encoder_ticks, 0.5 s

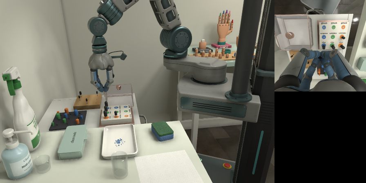R joints 12 -55 16 115 0 48 -31, 480 200 127, 1 0 -100, 30 96 0, 5, tips 0 -12 157, 11 0 158, 0 12 157, -14 0 157. Torso joints 498. Base. Camera -20 951 485, 38 -84 -40, -92 -39 -4
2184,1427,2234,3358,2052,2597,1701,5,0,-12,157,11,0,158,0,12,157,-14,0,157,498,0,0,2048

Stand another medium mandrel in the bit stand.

2138,1349,2198,3472,2047,2525,1824,0,0,-4,152,-6,0,149,0,-3,148,2,0,148,498,0,0,2048
